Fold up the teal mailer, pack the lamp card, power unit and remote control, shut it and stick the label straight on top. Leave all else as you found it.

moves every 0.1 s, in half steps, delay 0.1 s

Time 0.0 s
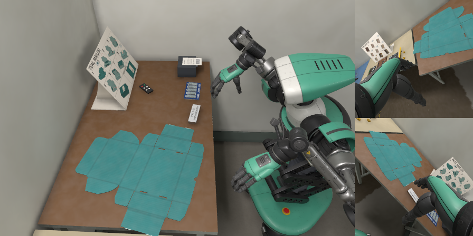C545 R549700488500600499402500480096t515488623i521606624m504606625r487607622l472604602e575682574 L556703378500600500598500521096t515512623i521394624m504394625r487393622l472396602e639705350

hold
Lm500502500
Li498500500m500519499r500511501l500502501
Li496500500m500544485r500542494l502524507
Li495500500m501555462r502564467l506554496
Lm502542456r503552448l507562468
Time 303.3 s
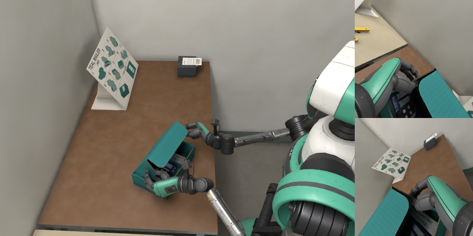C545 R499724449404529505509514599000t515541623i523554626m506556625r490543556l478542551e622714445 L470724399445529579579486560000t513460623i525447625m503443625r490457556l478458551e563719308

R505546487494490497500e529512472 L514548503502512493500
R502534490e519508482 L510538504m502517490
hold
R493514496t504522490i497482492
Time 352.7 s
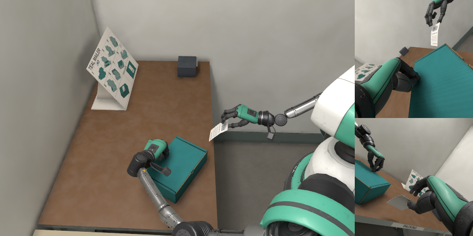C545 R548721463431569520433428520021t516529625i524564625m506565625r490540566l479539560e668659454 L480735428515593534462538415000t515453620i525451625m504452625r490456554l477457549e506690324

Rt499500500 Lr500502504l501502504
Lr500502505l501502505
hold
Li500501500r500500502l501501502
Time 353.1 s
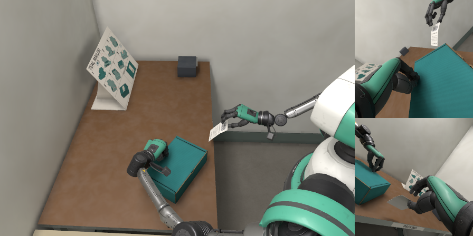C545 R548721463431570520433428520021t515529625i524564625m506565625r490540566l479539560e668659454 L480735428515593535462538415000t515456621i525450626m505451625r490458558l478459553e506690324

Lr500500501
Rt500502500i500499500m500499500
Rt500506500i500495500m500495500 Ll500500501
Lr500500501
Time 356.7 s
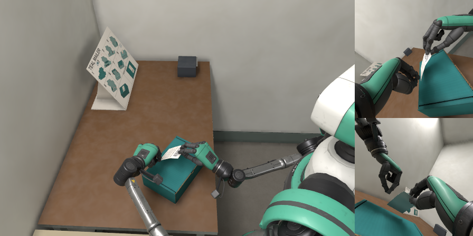C545 R500714417424540551467408522000t515542624i523553625m506553625r490542556l478541551e625716417 L474720411514593535465538414000t515456620i525450625m505451625r490458560l478460554e501688306

R496518504504504496500 L507504510493500504500t498509502i501496502m500492502r500500502l501500502
R494528506507506496500 L514506520489502505500t498517503i502487502m499483502r500501504l500500503
R496530504504504496500e490500501 L516506526489502505500t500518502i502481501m501480501r500501505
R500528500 L516506526487502504500i499485499r500501503
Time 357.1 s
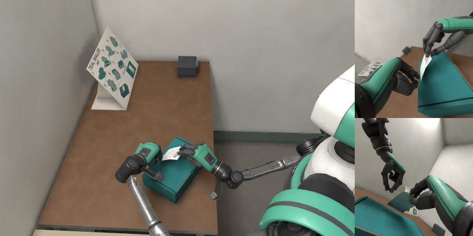C545 R499718418426540554465408520000t515542624i523553625m506553625r490542556l478541551e624716416 L476722413512595530463532413012t513468622i526442627m504439627r490459563l478460557e501686309

R507524496499500496500 L515508524486502505500m501493499r500500502l500500501
R511524492497500494500 L515506524487502507500t501502501i498497499m501499499r500500501
R511522492496500493500 L516508523487502507500
R509520495496500493500 L516508523489502505500l501501501
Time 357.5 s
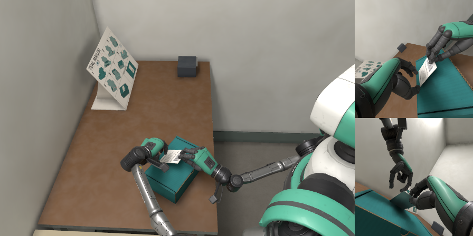C545 R501724417428543554462410521000t515542624i523553625m506553625r490542556l478541551e625717416 L478723418509597521461523411033t514478623i524430626m505429626r490460566l478460558e500684315

R507516496496500493500 L515508524489502505500
R506516497497500494500 L515508524486502505500t501499501
R506516497496500496500 L515508524486502505500l500500501
R506514497496500496500 L515508524487502507500
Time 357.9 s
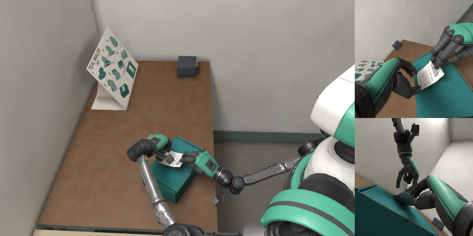C545 R502727416430547553458412523000t515542624i523553625m506553625r490542556l478541551e626717415 L481725422505599511459513410032t514477624i524430626m506430626r490460566l479461559e500682322

L515508524489502505500
L514506520490502504500
L508504511493502504500
hold
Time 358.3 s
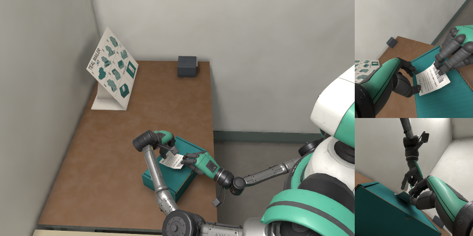C545 R503729416430549552457413524000t515542624i523553625m506553625r490542556l478541551e627717414 L484727426502600503457504410032t515477625i524430626m506430626r490460566l478460560e501680328

hold
hold
hold
hold
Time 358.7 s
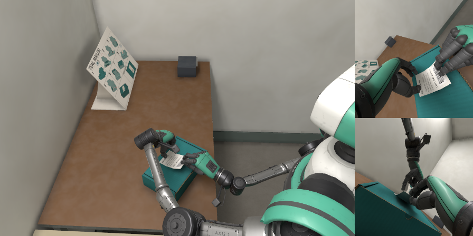C545 R503729416430549552457413524000t515542624i523553625m506553625r490542556l478541551e627717414 L484727426501600503457503410032t515477625i524430626m506430626r490460566l478460560e501680328

R501500499t500512496r500501499
hold
hold
hold
L500510500
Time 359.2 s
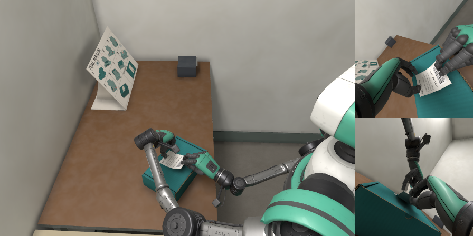C545 R503729416430549552457413524000t515542624i523553625m506553625r490543556l478541551e627717414 L484727426501600503457503410032t515477625i524430626m506430626r490460566l478460560e501680328

L503522500
L503530500
L501528499
L501528499
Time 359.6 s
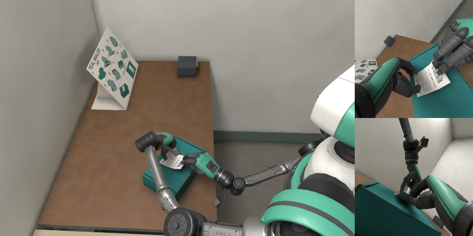C545 R503729416430549552457413524000t515542624i523553625m506553625r490543556l478541551e627717414 L484732426501600503457503410032t515477625i524430626m506430626r490460566l478460560e502682328

L501526499
L501518499
hold
hold
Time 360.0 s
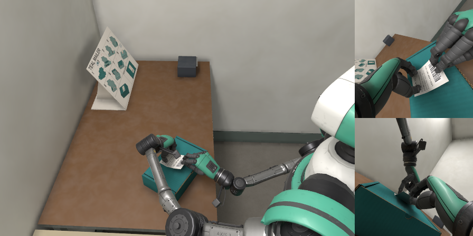C545 R503729416430549552457413524000t515542624i523553625m506553625r490543556l478541551e627717414 L484734426501600503457503410031t515476625i524430626m506430626r490460566l478460560e502682328

L500512500
Rt500509497i499496499m499495498
Rt500503499i500499499m500498499
Rt500499500i500501500m500501500
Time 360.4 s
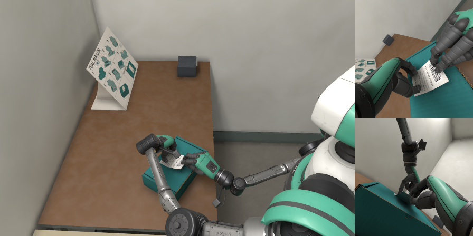C545 R503729416430549552457413524000t515541624i523553625m506553625r490543556l478541551e627717414 L484734426501600502457503410031t515476625i524430626m506430626r490460566l478460560e502682329

Rt500499500
Rt500498500i500502500m500502500
Rt500498500i500503500m500503500
Rt500494500i500506500m500506500r500499501l500499501 Lt500500499
